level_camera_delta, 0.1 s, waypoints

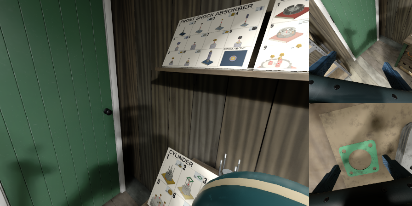R 453 657 213, 0 100 0, 69 0 73, 100. L -468 195 -46, -20 53 83, 91 41 -5, 110. Base. Head -50 17. Camera 694, 0 29 96, 100 0 0

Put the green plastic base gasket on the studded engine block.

R500516501500500500500 L500500500 E497502
